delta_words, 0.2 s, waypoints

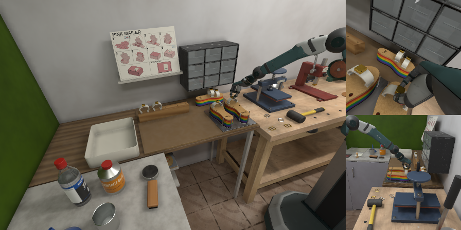R 394 546 1054, -29 95 -11, -31 2 95, 9, tips 16 30 125, 15 63 125, 7 45 64. Base. Camera 1581, -3 54 84, 100 6 0

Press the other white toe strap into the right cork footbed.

R right 1 down 15 near 1 close 9t501506499i501495499m500500499 B500500500
